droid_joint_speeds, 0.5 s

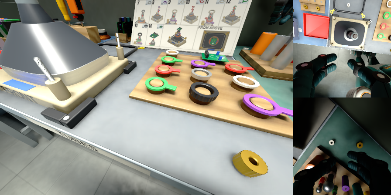R joints 119 42 -88 22 105 -90 56, 711 -294 110, 2 2 -100, 63 -78 0, 22, tips 0 -20 145, 12 19 147, -12 19 147. L joints 64 136 0 116 -36 103 -54, 295 325 357, 0 0 -100, 0 -100 0, 22, tips 0 20 145, 12 -19 147, -12 -19 147. Torso joints 364. Base. Head 16 42. Camera 173 23 132, 72 20 -67, 27 -96 0

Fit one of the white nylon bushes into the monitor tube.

[-0.12, 0.04, 0.02, 0.46, -0.08, 0.22, 1.25, 0.83, 0.000, 0.000, 0.000, 0.000, 0.000, 0.000, 0.000, 0.000, 0.000, 0.00, 0.00, 0.00, 0.00, 0.00, 0.00, 0.00, 0.83, 0.000, 0.000, 0.000, 0.000, 0.000, 0.000, 0.000, 0.000, 0.000, 0.000, 0.000, 0.000, 0.000, 0.00, 0.00]
